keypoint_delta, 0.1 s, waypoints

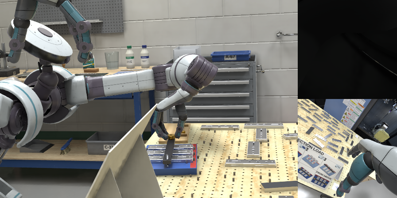R -191 78 903, 0 100 0, 98 0 -22, 119, tips 21 -14 152, 30 130 154, 6 130 155. L 53 452 1656, 0 100 0, 99 0 -11, 20, tips 22 -37 153, 34 -77 155, 8 -78 155. Camera 521, -1 19 98, 100 6 0

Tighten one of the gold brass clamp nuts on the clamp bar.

R499500500t500500500i500500500m500500500 L499499500506499501497499502t500500499i500499500m500499500
